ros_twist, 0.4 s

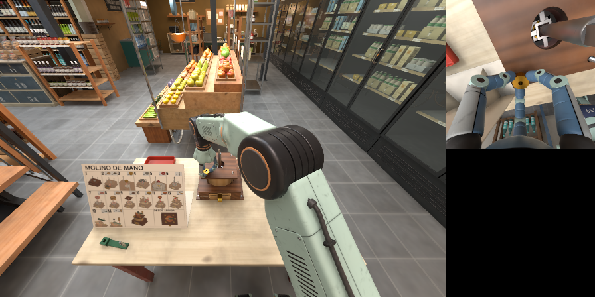R 514 288 176, 0 0 -100, -74 -67 0, 23, tips 0 -19 145, 16 10 145, -19 9 146. Base. Head 0 41. Camera 60 210 717, 75 0 -66, 0 -100 0

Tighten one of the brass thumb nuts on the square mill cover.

twist: {linear: {x: -0.001, y: 0.000, z: -0.001}, angular: {x: 0.00, y: 0.00, z: 1.00}}
gripper: {position: 0.030}
thumb: {thumb_x: 0.000, thumb_y: -0.015, thumb_z: 0.001}
index: {index_x: 0.012, index_y: 0.005, index_z: 0.001}
middle: {middle_x: -0.012, middle_y: 0.006, middle_z: 0.001}
cmd_vel: {linear: {x: 0.000, y: 0.000}, angular: {z: 0.000}}
head: {pan: 0.00, tilt: 0.00}
